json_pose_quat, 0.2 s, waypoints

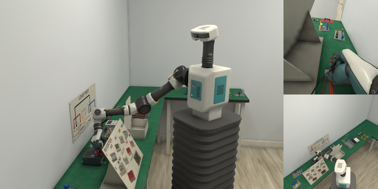R 499 -365 83, -24 42 -88, 86 51 1, 9, tips 15 30 124, 15 64 125, 6 43 74, -10 40 65, -22 39 60. Base. Camera 1105 1036 920, -52 -80 -30, -84 54 -1
{"arm": {"position": [0.499, -0.365, 0.083], "rotation": [0.214, -0.478, -0.842, -0.128], "gripper": 0.009, "thumb": [0.015, 0.030, 0.124], "index": [0.015, 0.064, 0.125], "middle": [0.006, 0.043, 0.074], "ring": [-0.010, 0.040, 0.065], "little": [-0.022, 0.039, 0.060]}, "base": [0.000, 0.000, 0.000]}

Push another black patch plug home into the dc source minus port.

{"arm": {"position": [0.496, -0.364, 0.071], "rotation": [0.224, -0.480, -0.838, -0.128], "middle": [0.006, 0.044, 0.076], "ring": [-0.009, 0.040, 0.067], "little": [-0.021, 0.039, 0.060]}}
